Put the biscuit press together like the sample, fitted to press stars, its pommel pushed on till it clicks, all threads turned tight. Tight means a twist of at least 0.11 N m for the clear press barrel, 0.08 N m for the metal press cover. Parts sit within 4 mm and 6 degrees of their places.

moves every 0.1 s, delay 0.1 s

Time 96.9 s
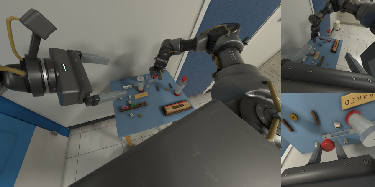C553 R521633392489594531406500467038e581542352 L479548295568550554549525416110e371518258

R455455486500484500500e476472503
R449469484500483500500e468480505
R453486486500485500500e470488505
R465500490501490500500
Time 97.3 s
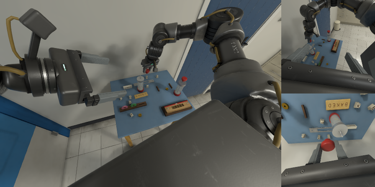C553 R503618386482594528416500446038e570534354 L479547295568550554549525416110e371518258

R482505495500495501500
R494505498500498501500
hold
hold
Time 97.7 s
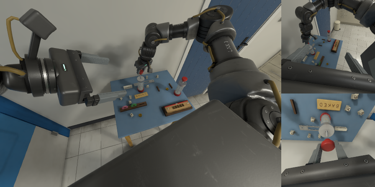C553 R496619384480594527419500441038e567535354 L479548295568550554549525416110e371518258

hold
hold
hold
R500506499
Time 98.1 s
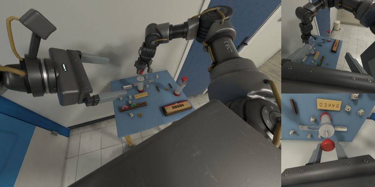C553 R496619384480594528419500441038e567535354 L479548295568550554549525416110e371518258

R499512499
R499514499
R499511500
R500511500
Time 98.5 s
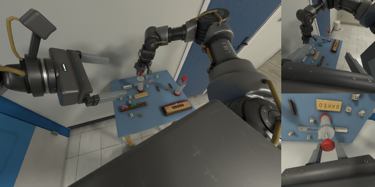C553 R495623384480594527419500441038e566538355 L479548295568550554549525416110e371518258

R500513499
R500514499
R500514500
R500519500
